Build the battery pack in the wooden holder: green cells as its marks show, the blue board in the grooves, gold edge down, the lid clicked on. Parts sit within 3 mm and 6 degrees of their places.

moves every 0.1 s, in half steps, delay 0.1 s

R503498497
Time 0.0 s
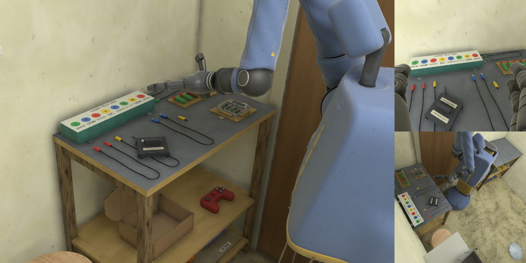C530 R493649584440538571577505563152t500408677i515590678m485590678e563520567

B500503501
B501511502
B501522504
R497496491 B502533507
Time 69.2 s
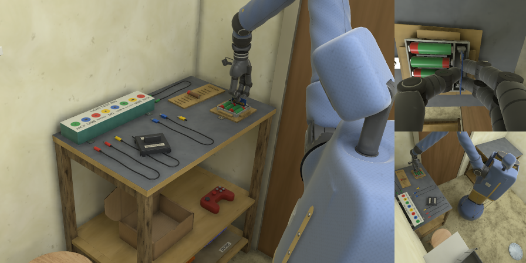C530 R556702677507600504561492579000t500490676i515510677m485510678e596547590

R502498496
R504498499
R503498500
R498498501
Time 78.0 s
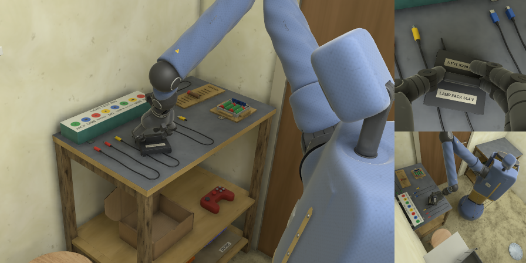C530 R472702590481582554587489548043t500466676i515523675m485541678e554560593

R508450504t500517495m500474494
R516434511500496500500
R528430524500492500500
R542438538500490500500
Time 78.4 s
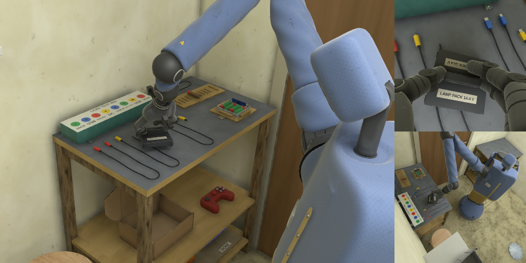C530 R474693592480582553587490549041t500467676i515518674m485541679e562557593

R551450547502490499500e620534549
R552466548502490499500e614548551
R549480548502490499500e609556547
R549488548502490499500e606562543
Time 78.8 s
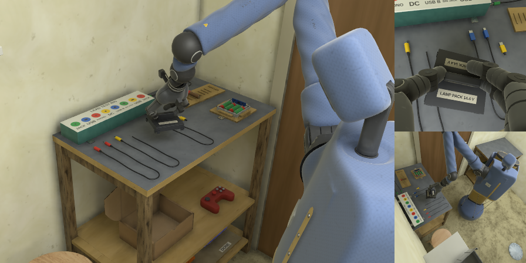C530 R483683601476582551583490556041t500467676i515518674m485541679e587562602

R548492544502492499500e598562536
R546496540501492502500e591538516
R546498540501492502500e584508494
R547494542502492499500e581488481
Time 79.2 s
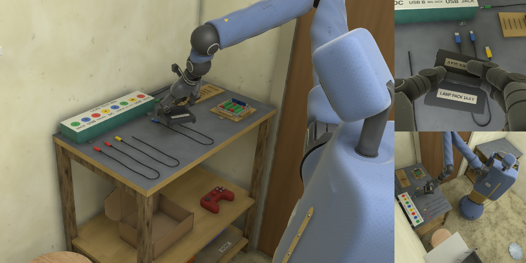C530 R492682611472582549578490561041t500467676i515518674m485541679e608572608

R551494544502492499500e581478471
R552496548500492500500e581466458
R556498550500490500500e578456448
R561496557500488500500e580456444
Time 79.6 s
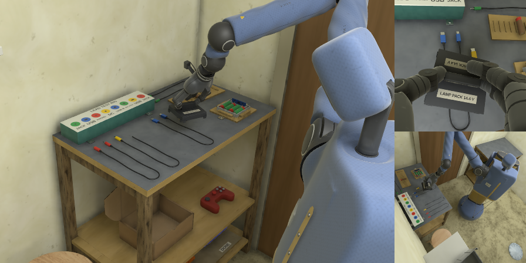C530 R502682620469582548574489566041t500467676i515518674m485541679e625566601

R567492562500488500500e589482455
R571494567500488500500e599508468
R575498569498486501500
R577496575500486500500
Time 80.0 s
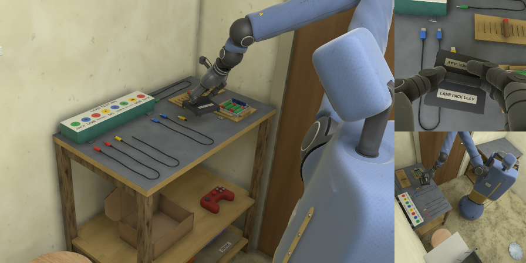C530 R515682633465582545568489572041t500467676i515518674m485541679e643561591

R579494573500484500500
R579496573500484500500
R579496573500486500500
R576502573500486500500
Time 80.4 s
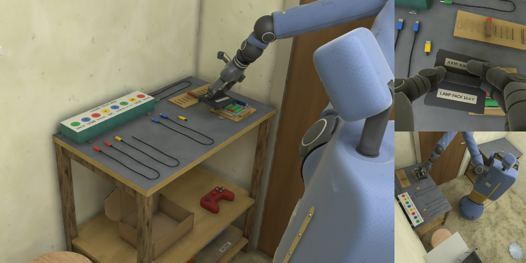C530 R531682649460582541559490580041t500467676i515518674m485541679e661565584

R573508570500486500500
R563518560502488499500
R548526546502490499500e508508501
R529530528e493504508
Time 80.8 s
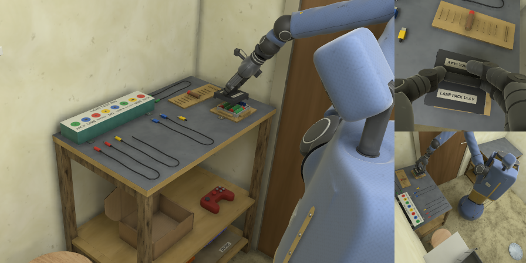C530 R546685664456582536551490585041t500467676i515518674m485541679e670568579

R515528513500498500500e494508512
R504518502e495510514
hold
hold
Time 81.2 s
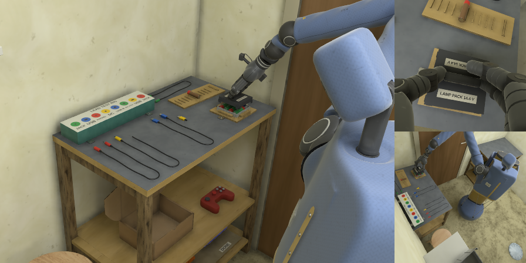C530 R550691668455582535549490587041t500467676i515518674m485541679e670569580

hold
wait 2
R498498497t500516496m500473493
R496498498
hold
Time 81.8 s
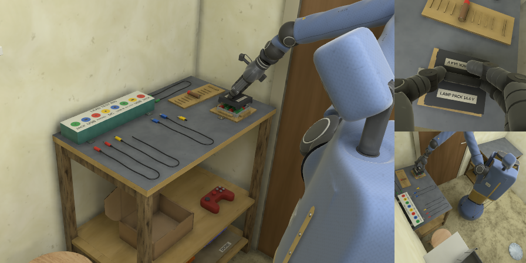C530 R550691668455582535549490587041t500466676i515518674m485541679e669569581

hold
R500496497
hold
R498504497500500497500
R494514499501498494500
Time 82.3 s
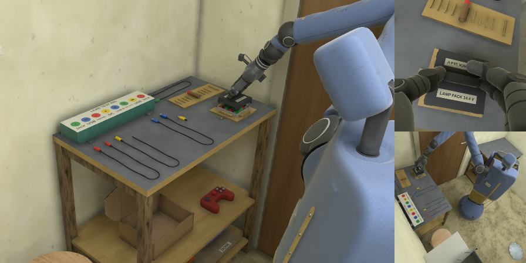C530 R549691668455582535549490587041t500466676i515518674m485541679e669569581

R494520499
R497518500
R500514497
R500510497
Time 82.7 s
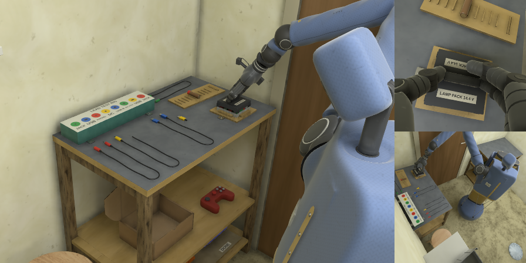C530 R548696668457583535548488587041t500466676i515518674m485541679e667569583

R500510497
R500512497
R500512497
R500516497
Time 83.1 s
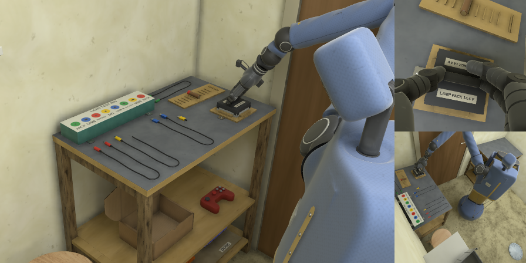C530 R549697668457583535548488587041t500466676i515518674m485541678e666570584

R499518498
R500520500t500519494m500477496
hold
R502518499
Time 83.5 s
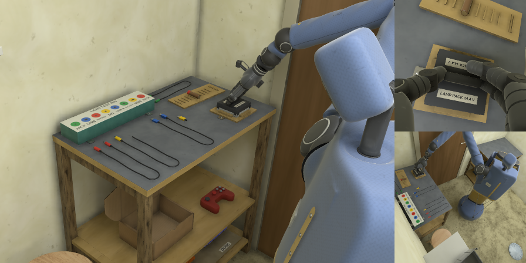C530 R548698668456583535548488587040t500467675i515518674m485542678e666571585

R502508499
R502498499
R500496500
R499496498
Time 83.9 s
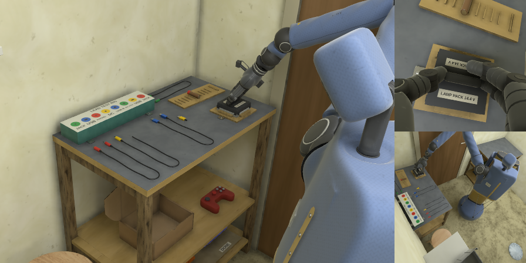C530 R549698668457583535548488587040t500467675i515518674m485542678e666570584

hold
hold
hold
hold
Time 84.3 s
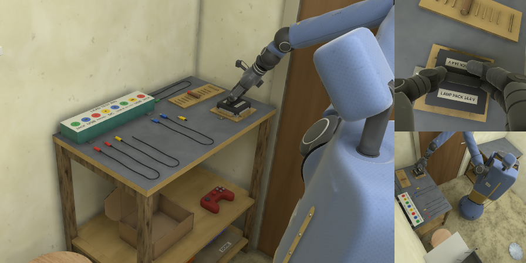C530 R548698668457583535548488587040t500468675i515518674m485542678e666570584

R502496499t500514496m500480497
R502494499t500505499m500492499
Rt500499500i500501500m500501500
R499490498t500498500i500502500m500502500
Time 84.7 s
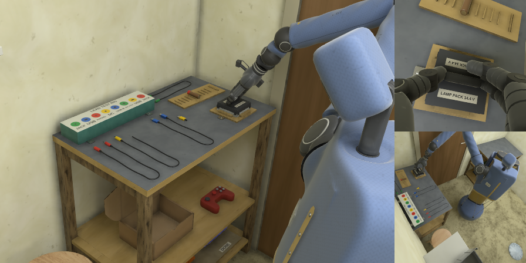C530 R549697668457583535548488587041t500466676i515518674m485543679e666570584

R499476498t500498499i500504500m500503500
R500460497t500497500i500505501m500504500
R507440492t500488500i500521502m500511499e510484480
R513424487t500481501i500529503m500517499e517476467
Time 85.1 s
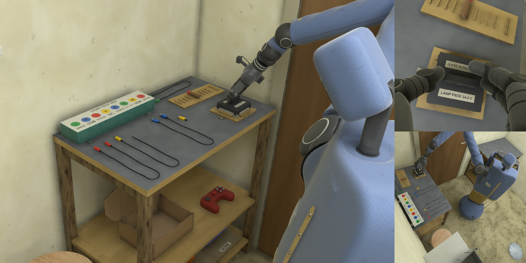C530 R549692668457583535548488587049t500463675i515523675m485546679e666568582

R529414475i500527503m500512500e527468449
R542416463i500517501m500504500e534466436
R548426458t500496500i500508500m500497500e539470435
R545442460m500495500
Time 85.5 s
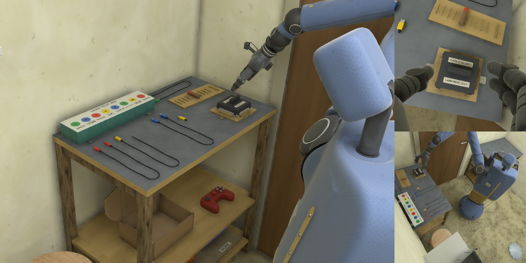C530 R555675663457583535548488587087t500445676i515552678m485559678e672561571

R534460469
R524472479i500501500e529512478
R512484489e522520496
Re509516506
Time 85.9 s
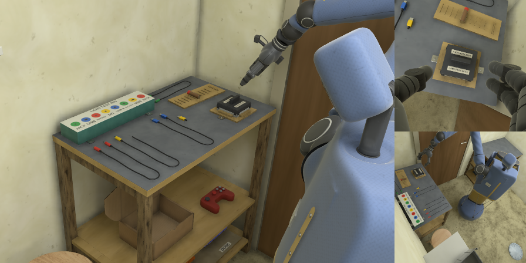C530 R562668657457583535548488587088t500444676i515554678m485555678e679558560

hold
R498498497
hold
hold
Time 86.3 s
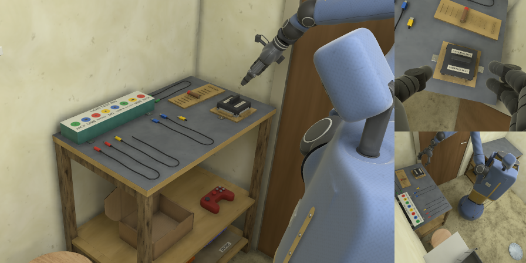C530 R562667657457583535548488587088t500444676i515554678m485555678e681559560

hold
hold
hold
hold
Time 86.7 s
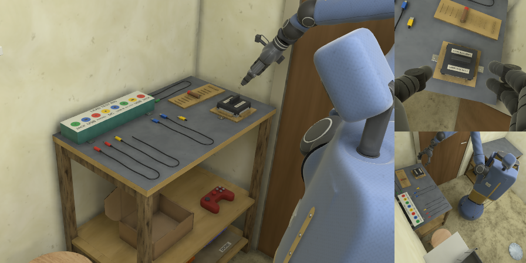C530 R562668657457583535548488587088t500444676i515554678m485555678e681559560

hold
hold
hold
hold
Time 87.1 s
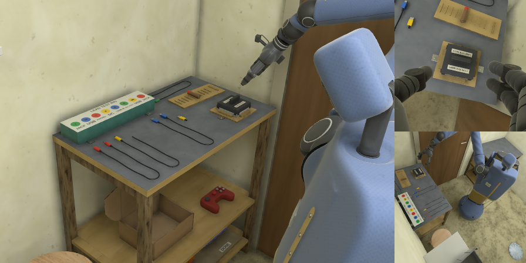C530 R562668657457583535548488587088t500444676i515554678m485555678e681559560

done
